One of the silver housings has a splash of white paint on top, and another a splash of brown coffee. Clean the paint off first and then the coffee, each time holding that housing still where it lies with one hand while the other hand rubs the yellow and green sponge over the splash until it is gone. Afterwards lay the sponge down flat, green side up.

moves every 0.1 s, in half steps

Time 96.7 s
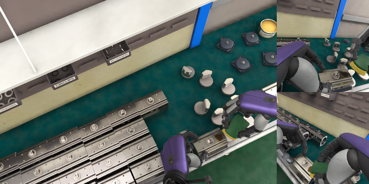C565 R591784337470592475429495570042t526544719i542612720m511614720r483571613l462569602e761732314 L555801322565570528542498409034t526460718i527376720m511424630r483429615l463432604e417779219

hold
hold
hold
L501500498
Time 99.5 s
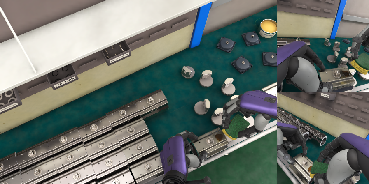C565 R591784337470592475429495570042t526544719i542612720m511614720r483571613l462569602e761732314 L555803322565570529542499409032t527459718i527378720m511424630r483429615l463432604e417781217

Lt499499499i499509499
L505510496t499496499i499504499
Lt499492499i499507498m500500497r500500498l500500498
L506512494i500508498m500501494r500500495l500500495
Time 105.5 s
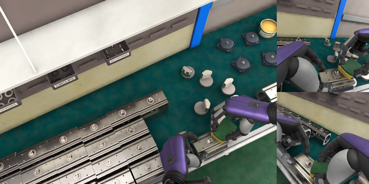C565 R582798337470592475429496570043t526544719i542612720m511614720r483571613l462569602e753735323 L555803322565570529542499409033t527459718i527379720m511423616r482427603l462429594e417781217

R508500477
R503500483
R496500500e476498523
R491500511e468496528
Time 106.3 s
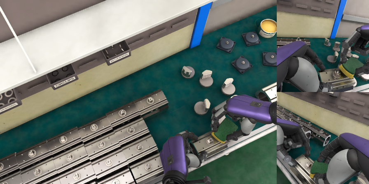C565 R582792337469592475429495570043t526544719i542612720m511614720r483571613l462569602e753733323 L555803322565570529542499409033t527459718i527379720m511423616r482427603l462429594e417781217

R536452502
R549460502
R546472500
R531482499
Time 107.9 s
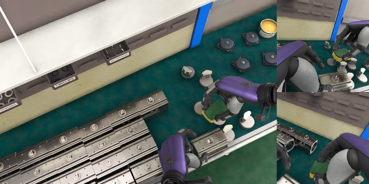C565 R570787360466592480445498584043t526544719i542612720m511614720r483571613l462569602e740729334 L552791320565571528542497409045t526468718i526369720m511425628r483431613l463432602e415774219

R425506577505524503500 L467434477r500499502l500499502e464454478
R427506578506526501500 L465436476m500499501r499499502l500499502e462454470
R427504578506526501500 L471452479
R426508575505524503500e393504552 L481470485r500499501
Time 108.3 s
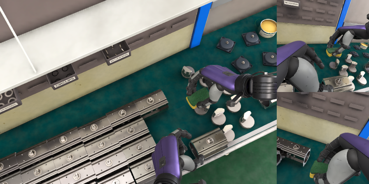C565 R554788378464592486460499592043t526544719i542612720m511614720r483571613l462569602e721729346 L545779316565571528542498409046t526468718i526368719m511424630r482430615l463432604e409765215

R428516575505524503500 L492486493
R433526570505524503500
R447548553506520501500
R463570537508514502500e437540522
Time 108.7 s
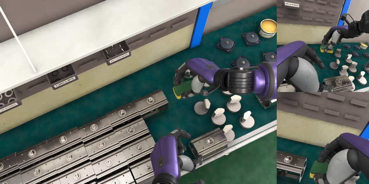C565 R540796391463592491472499596043t526544719i542612720m511614720r483571613l462569602e703730354 L544778316565571528542497409046t526468718i526368719m511424630r483430615l463431605e408763214

R483584518507508504500e461546513
R497588505e478550506
R503582499e489552503 L504498497
R504576497e485548503
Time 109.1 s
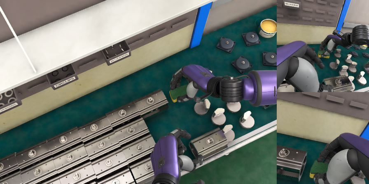C565 R539814393462592493474497597043t526544719i542612720m511614720r483571613l462569602e700738355 L545778315565571528542497409046t526468718i526368719m511424630r483430615l463431605e408763214

R504560497e485538503
R504540497
R505524496
R502516497
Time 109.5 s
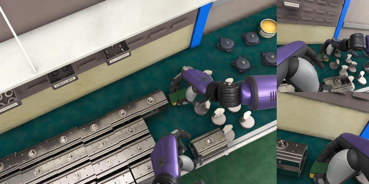C565 R539823393461592494475496597043t526544719i542612720m511614720r483571613l462569602e700743354 L545778315565571528542497409046t526468718i526368719m511424630r483430615l463431605e408763214

R501508498
hold
hold
hold
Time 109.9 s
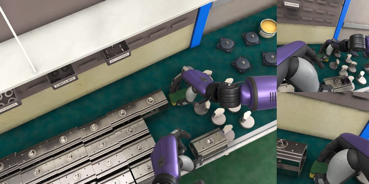C565 R539823393461592494475496597043t526544719i542612720m511614720r483571613l462569602e700744354 L545778315565571528542497409046t526468718i526368719m511424630r483430615l463431605e408763214

hold
hold
hold
hold
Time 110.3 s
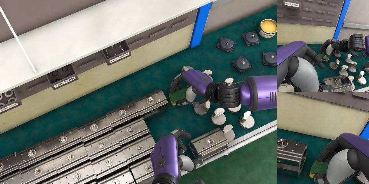C565 R539823393461592494475496597043t526544719i542612720m511614720r483571613l462569602e700744354 L545778315565571528542497409046t526468718i526368719m511424630r483430615l463431605e408763214

hold
R500500496t500504499i500501500m500499499
Rt500493500i500513501m500511500r500500501l501500501
R501500494t500482499i500524500m500524499r500499502l501500502
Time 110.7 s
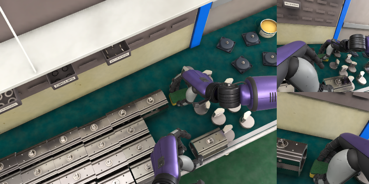C565 R539823393461592494475496597055t526539719i542620721m511621720r483571614l463569603e700744354 L545778315565571528542497409046t526468718i526368719m511424630r483430615l463431605e408763214

Rt500480499i499523499m500524499
Rt500483499i499520499m500519499
R501496498t500492499i500510499m500508499r500500501 L504496497
R501486498t500498500i500504500
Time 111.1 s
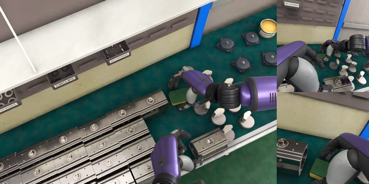C565 R539823393461592494475496597097t526520717i541643719m511643719r483570615l463569604e700744354 L545778315565571528542497409046t526468718i526368719m511424630r483430615l463431605e408763214

R501472498
R501454498
R502440497e485474506
R506430497e488468505
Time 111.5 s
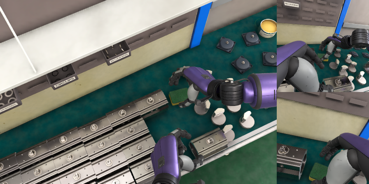C565 R539814393461592494475496597096t526520718i541643720m511643719r483570616l463569604e701740354 L545778315565571528542497409046t526468718i526368719m511424630r483430615l463431605e408763214

R515424494e499468502
R525418491e508470498 L501498498
R538414489e520468493
R544416488e521468491
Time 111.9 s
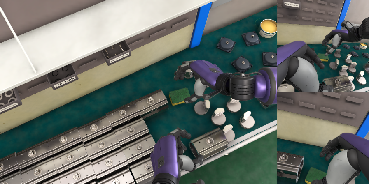C565 R545796391461592495475495597096t526521718i541643720m511643719r483570616l463569604e706732353 L545778316565571528541497409046t526468718i526368719m511424630r483430615l463431605e408763214

R539426487
R530448492
R517468494
R509486496
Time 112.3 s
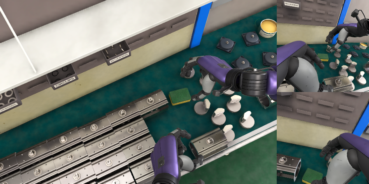C565 R551787390461592494475495597096t526521718i541643720m511643719r483570616l463569604e712728350 L545778316565571528542497409046t526468718i526368719m511424630r483430615l463431605e408763214

hold
R501498498
hold
hold
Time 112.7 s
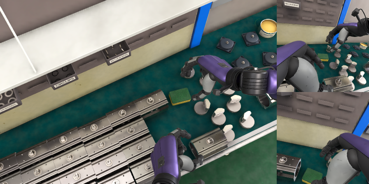C565 R551786390461592494475496597096t526521718i541643720m511643719r483570616l463569604e712728350 L545778315565571528542497409046t526468718i526368719m511424630r483430615l463431605e408763214

hold
hold
R501496498
hold
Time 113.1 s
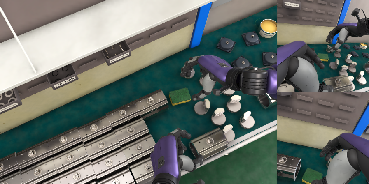C565 R551786390461592494475496597096t526521718i541643720m511643719r483570616l463569604e712728350 L545778316565571528542497409046t526468718i526368719m511424630r483430615l463431605e408763214

hold
hold
hold
hold
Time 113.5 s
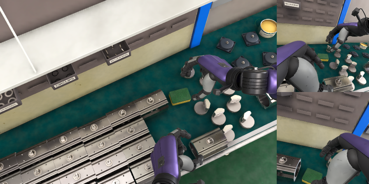C565 R551786390461592494475496597096t526521718i541643720m511643719r483570616l463569604e712727350 L545778316565571528542497409046t526468718i526368719m511424630r483430615l463431605e408763214

hold
hold
hold
hold
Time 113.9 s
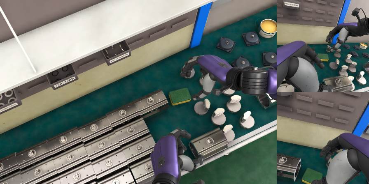C565 R551786390461592494475496597096t526521718i541643720m511643719r483570616l463569604e712727350 L545778316565571528542497409046t526468718i526368719m511424630r483430615l463431605e408763214

hold
hold
hold
hold
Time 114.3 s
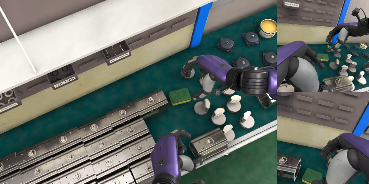C565 R551786390461592494475496597096t526521718i541643720m511643719r483570616l463569604e712727350 L545778316565571528542497409046t526468718i526368719m511424630r483430615l463431605e408763214

hold
hold
hold
hold
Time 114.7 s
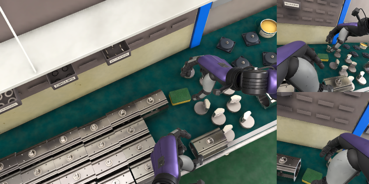C565 R551786390461592494475496597096t526521718i541643720m511643719r483570616l463569604e712727350 L545778316565571528542497409046t526468718i526368719m511424630r483430615l463431605e408763214

done
